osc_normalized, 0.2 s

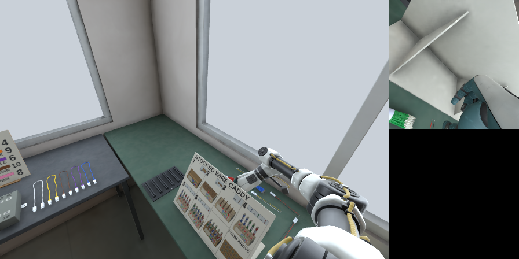R 318 -559 888, 34 5 -94, 20 97 13, 19, tips 15 23 124, 15 71 126, 6 43 74, -10 40 66, -21 39 60. Base. Head -40 32. Camera 58 -65 1574, 65 -55 -53, -64 -76 0

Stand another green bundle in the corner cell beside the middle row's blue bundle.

[-0.044, -0.044, -0.045, -0.036, -0.022, 0.001, 0.61, 0.000, 0.000, 0.000, 0.000, 0.000, 0.000, 0.000, 0.000, 0.000, 0.000, 0.000, 0.000, 0.000, 0.000, 0.000, 0.000, 0.000, 0.000, 0.000, 0.000]
